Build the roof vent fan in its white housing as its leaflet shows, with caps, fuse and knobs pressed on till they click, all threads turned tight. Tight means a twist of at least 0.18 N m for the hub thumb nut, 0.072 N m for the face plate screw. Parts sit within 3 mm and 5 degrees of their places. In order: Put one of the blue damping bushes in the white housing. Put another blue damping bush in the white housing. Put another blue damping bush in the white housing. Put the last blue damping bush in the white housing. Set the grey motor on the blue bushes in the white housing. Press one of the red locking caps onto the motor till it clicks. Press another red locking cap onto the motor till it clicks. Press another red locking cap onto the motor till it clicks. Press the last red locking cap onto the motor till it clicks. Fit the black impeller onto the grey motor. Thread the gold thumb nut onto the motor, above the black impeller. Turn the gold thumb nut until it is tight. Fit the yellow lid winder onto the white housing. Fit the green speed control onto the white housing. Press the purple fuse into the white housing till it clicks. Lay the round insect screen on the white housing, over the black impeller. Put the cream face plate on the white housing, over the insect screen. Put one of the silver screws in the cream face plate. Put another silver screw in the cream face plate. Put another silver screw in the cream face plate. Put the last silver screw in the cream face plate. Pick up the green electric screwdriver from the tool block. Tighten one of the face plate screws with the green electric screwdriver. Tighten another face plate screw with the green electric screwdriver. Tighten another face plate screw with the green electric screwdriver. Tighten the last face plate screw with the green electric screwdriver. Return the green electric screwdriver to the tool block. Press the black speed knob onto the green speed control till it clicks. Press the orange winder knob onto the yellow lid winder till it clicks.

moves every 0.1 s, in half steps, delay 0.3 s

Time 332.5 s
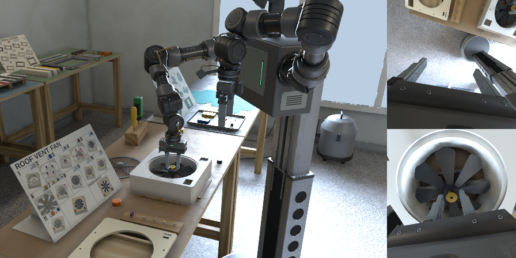C522 R484700630500600500400500502036e462592672 L529608537500600500528500596110e580527504

R500502500500386500500e500502500
R498500500500384500500e500500498
R500500500500386500500
R500498500500394500464
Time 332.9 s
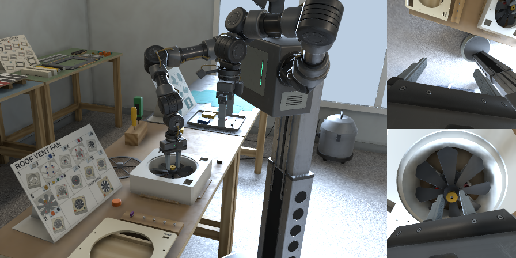C522 R484700630500600500430500428036e462592672 L529608537500600500528500596110e580527504

hold
R502500500500496500500
R500500500500554500500
R500500502500592500500
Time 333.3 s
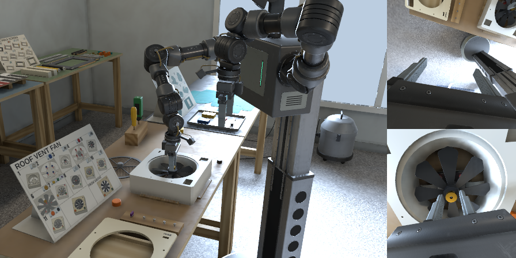C522 R484700630500600500499500400026e463590670 L529608537500600500528500596110e581527504

R500500502500610500500
R500500500500616500500
R500500500500614500500
R500500500500614500500
